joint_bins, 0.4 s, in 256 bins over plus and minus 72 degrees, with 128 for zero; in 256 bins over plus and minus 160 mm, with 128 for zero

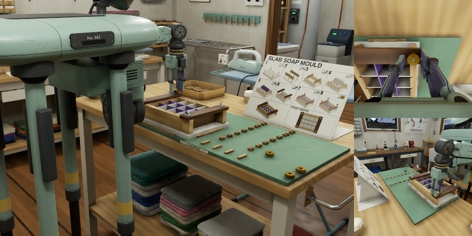R joints -74 113 80 94 66 98 -108, 688 193 965, 0 0 -100, 100 -9 0, 37. Torso joints 584. Base. Camera -531 -917 1354, 71 64 -31, 67 -74 1

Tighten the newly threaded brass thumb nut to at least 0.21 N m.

128 127 127 128 129 129 140 0 128 128 128 128
